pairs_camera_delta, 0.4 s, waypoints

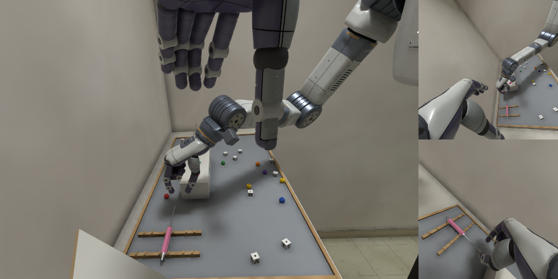R -74 124 532, -9 94 33, -97 -2 -22, 13, tips 16 27 125, 15 67 125, 6 44 74, -9 40 66, -22 39 60. L 19 -37 199, -4 80 59, 41 56 -72, 96, tips 15 12 123, 21 -106 124, 4 -106 125, -13 -107 122, -28 -104 102. Base. Camera 408, -7 -92 -39

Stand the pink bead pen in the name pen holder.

R: position x=-17 y=+36 z=-47 rotation rx=-25.4 ry=+4.0 rz=+2.3 grip=-1 thumb thumb_x=+0 thumb_y=+0 thumb_z=+0 index index_x=+0 index_y=+0 index_z=+0 middle middle_x=+0 middle_y=-1 middle_z=+0 ring ring_x=+0 ring_y=+0 ring_z=+0 little little_x=+0 little_y=+0 little_z=-1 | L: position x=+0 y=+0 z=+0 | base forward=+0 left=+0 turn_left=+0.0
